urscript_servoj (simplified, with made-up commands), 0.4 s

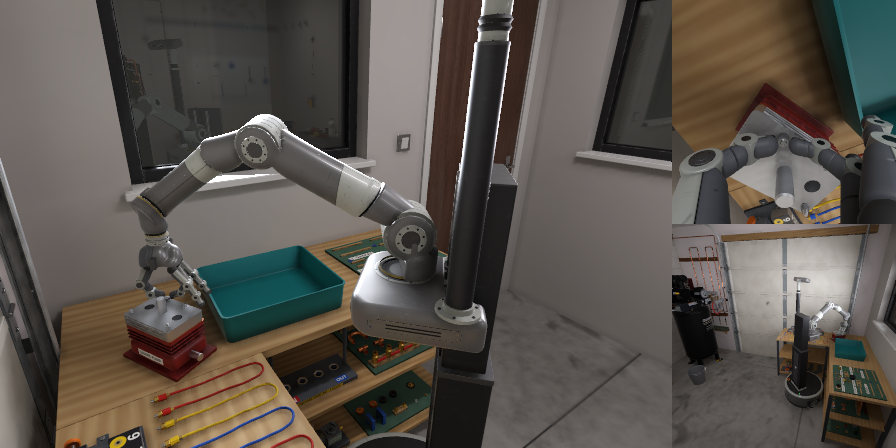R joints -12 53 -15 73 -3 65 138, 734 39 155, 0 0 -100, -94 -33 0, 12, tips 0 -19 158, 30 106 171, 0 16 160, -30 100 174. Torso joints 834. Base. Camera 9 858 753, 24 -90 -35, -97 -25 0
servoj([-0.2092, 0.9279, -0.2573, 1.2689, -0.0611, 1.1429, 2.4008])
rq_move(234)
set_thumb([0.000, -0.019, 0.158])
set_index([0.030, 0.106, 0.171])
set_middle([0.000, 0.016, 0.160])
set_ring([-0.030, 0.100, 0.174])
set_torso([0.834])
set_base([0.000, 0.000, 0.0000])

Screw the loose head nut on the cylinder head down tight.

servoj([-0.1756, 0.9217, -0.2004, 1.2695, -0.1139, 1.1356, 2.1768])
rq_move(233)
set_thumb([0.000, -0.020, 0.158])
set_index([0.030, 0.124, 0.158])
set_middle([0.000, 0.017, 0.160])
set_ring([-0.030, 0.118, 0.162])
set_base([0.000, 0.000, 0.0001])
